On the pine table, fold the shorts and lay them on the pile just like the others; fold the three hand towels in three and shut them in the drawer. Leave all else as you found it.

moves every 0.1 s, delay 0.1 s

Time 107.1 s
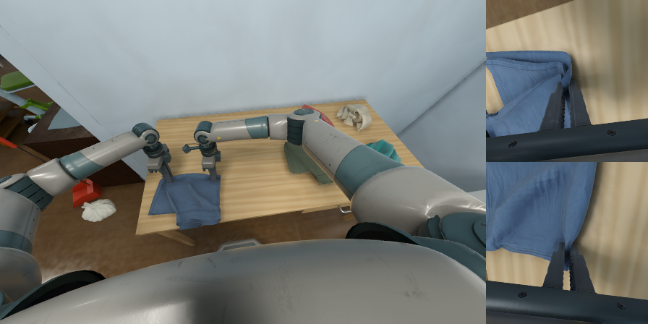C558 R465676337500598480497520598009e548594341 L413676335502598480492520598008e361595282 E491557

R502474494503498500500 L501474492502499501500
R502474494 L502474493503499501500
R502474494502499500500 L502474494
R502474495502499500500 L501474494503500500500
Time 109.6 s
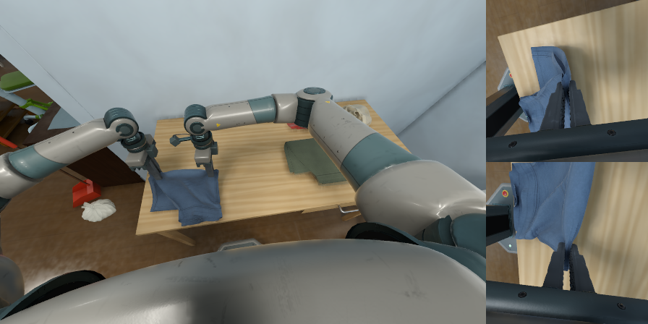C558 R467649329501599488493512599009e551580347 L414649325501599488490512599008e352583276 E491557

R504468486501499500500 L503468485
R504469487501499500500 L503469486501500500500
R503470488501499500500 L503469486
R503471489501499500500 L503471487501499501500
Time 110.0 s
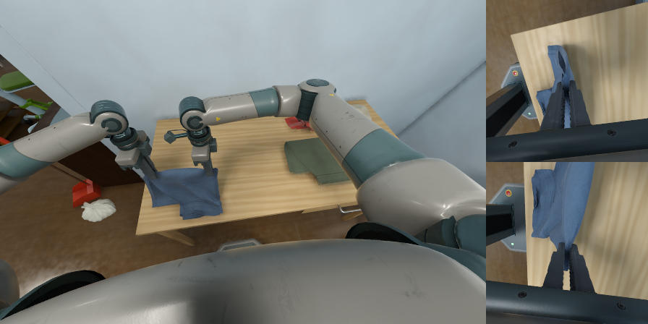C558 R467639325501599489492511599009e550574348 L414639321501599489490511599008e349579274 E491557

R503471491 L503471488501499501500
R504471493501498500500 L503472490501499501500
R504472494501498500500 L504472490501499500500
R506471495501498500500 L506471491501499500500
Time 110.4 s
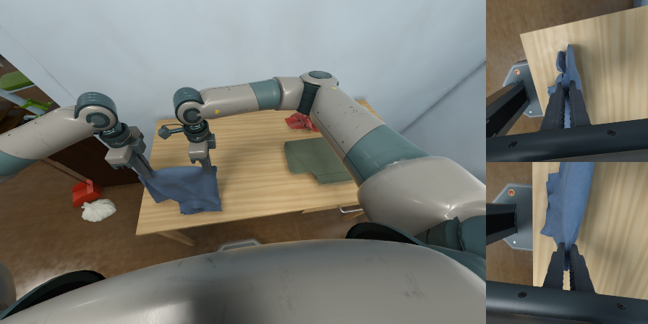C558 R468629322501600490490510599009e550568350 L415630317501600490489510599008e348574273 E491557

R507472495501498500500 L507471491501499500500e498485504
R508472495501498500500 L508472492501499501500e498480507
R508473496501498500500 L508473493501499501500e498476507
R510475497501498500500 L509475493501499501500e501479509
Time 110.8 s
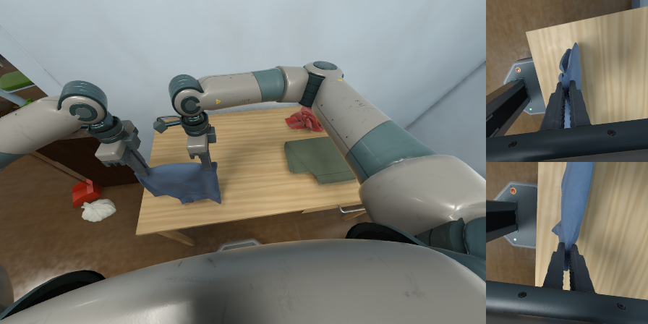C558 R470622321501600491489509599009e550564350 L417622315501600491488509599008e347570274 E491557

R510477498501498500500 L510477494501498500500e502485508
R511480498501498500500 L511480495e503489509
R511483498501498500500 L511483496501498500500
R512487499 L512486498
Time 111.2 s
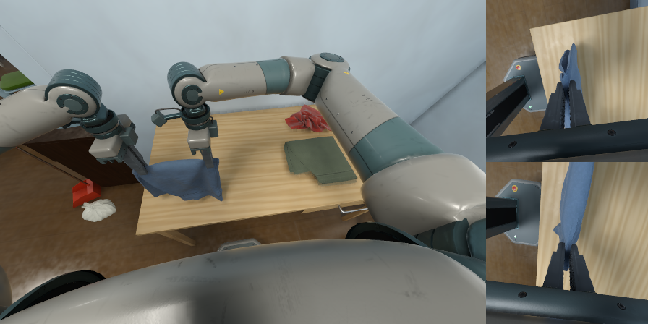C558 R472616321501600492487508599009e552559351 L420615314501600492486508599008e347565276 E491557

R513489500501499500500 L513489498e506491512
R515491500 L514491499e506488513
R516492501 L515492499e506488513
R518493501 L517493500e509491516
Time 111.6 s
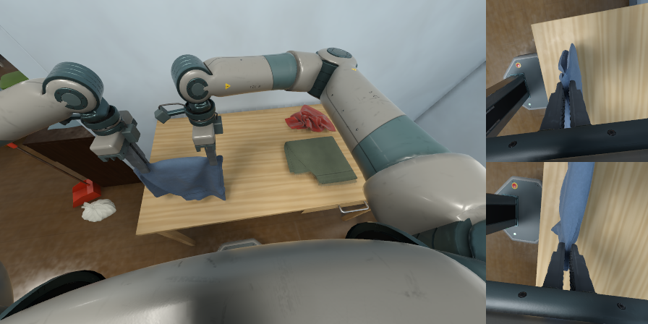C558 R476612321501600493486507599009e555557351 L423612313501600493485507599008e349562280 E491557

R519493501 L519493500
R521493501 L521493500
R522494501 L522494500
R524494502 L523494501
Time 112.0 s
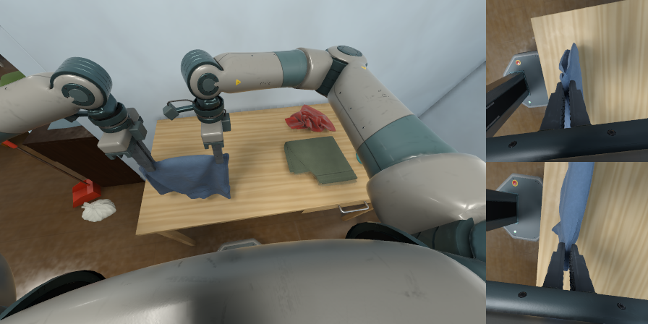C558 R481611321501600493486507599009e560556352 L429611314501600493485507599008e351559285 E491557

R525495502 L525495501
R527495502 L526495502e518492524
R528495502 L528495502e518485524
R530496503 L529496503e518485524
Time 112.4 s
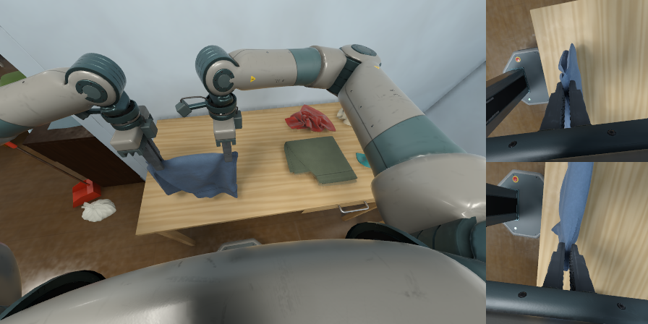C558 R489609322501600493486507599009e567555351 L436609314501600493485507599008e356559292 E491557

R531496503 L530496502
R532498503500500499500 L531498502
R531498503 L531497503
R523498502 L523498502
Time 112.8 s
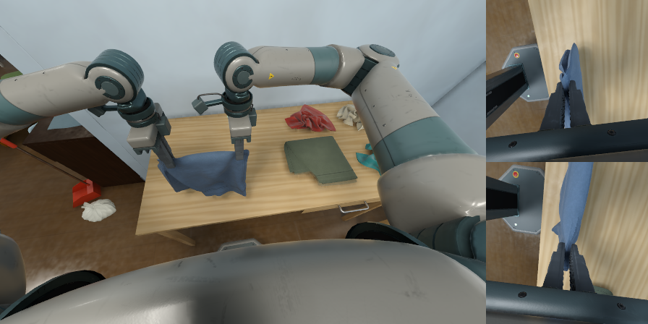C558 R498608324501600493486507599009e576555350 L445608316501600493485507599008e362555299 E491557

hold
hold
hold
hold
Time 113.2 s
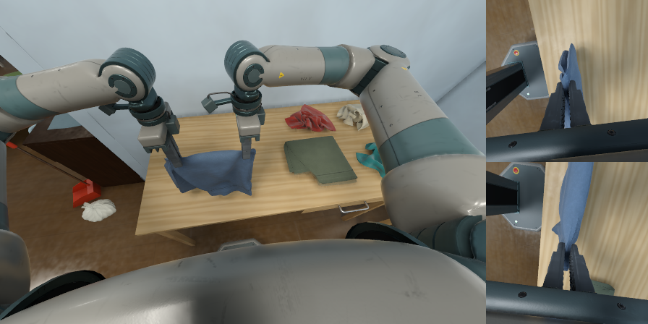C558 R502608324501600493486507599009e582555349 L449608316501600493485507599008e367554304 E491557

hold
L501499499
hold
B500499500
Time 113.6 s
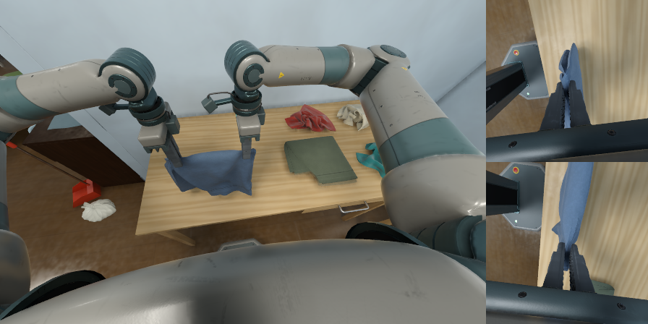C558 R502608324502600493486507599009e582555349 L449608316501600493485507599008e367554304 E491557

B500494500
B500486500
R503499499 B500476500
B500468500
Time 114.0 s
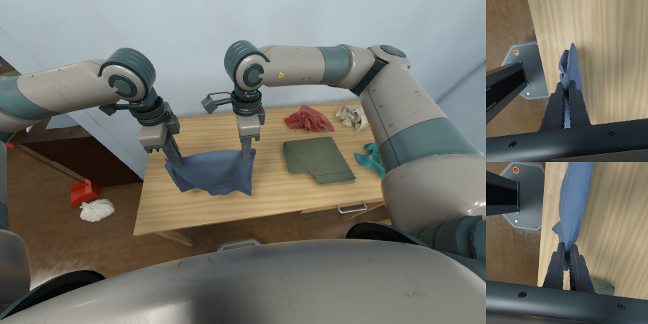C558 R503608324502600493486507599009e582555349 L450608316502600493485507599008e368554304 E491557

B500460500
B500453500
B500447500
B500442500
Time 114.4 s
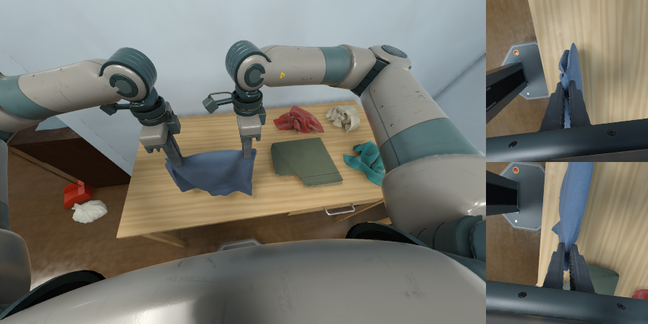C558 R502608324502600493486507599009e580555348 L450608316501600493485507599008e365554304 E491557

B500437500
B500433500
B500430500
B500429500
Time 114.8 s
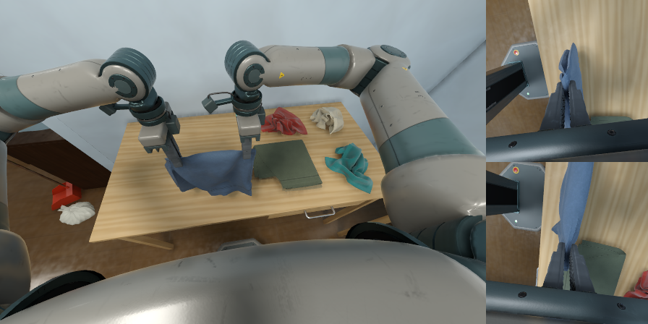C558 R502608324502600493486507599009e579555348 L450608316501600493485507599008e364554304 E491557

B500428500
B500428500
B500429500
B500432500
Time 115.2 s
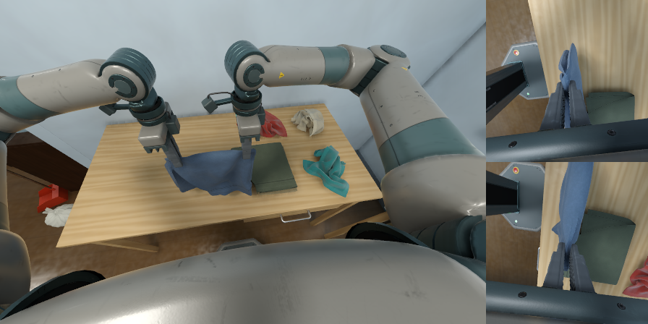C558 R502608324502600493486507599009e578555348 L449608316501600493485507599008e363554304 E491557

B500436500
B500440500
B500445500
B500451500
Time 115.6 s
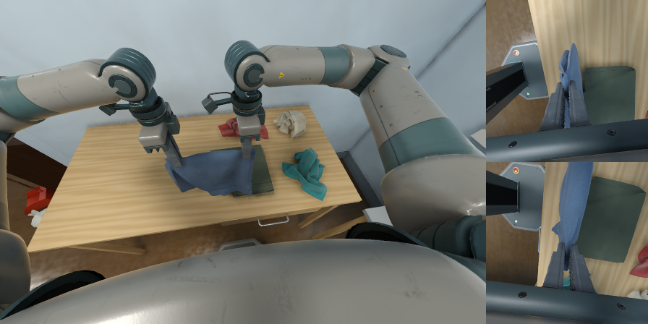C558 R502608324501600493486507599009e578555348 L449608316501600493485507599008e363554304 E491557

B500458500
B500466499
B500474500
B500483500
